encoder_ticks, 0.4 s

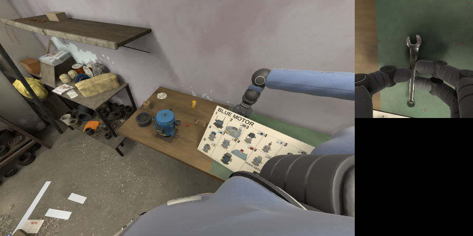R joints 115 87 -131 119 -74 -7 -106, 495 -605 24, 1 0 -100, -70 -72 -1, 4, tips 0 -15 159, 15 12 161, -15 11 161. Torso joints 746. Base. Head -20 49. Camera 126 -36 709, 62 -22 -76, -34 -94 -1
3352,3041,554,3399,1202,1963,843,4,0,-15,159,15,12,161,-15,11,161,746,0,0,2048,1823,2605

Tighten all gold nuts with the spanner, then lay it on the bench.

3336,3037,549,3401,1221,1954,846,0,0,-10,155,15,8,159,-15,10,160,746,0,0,2048,1824,2604
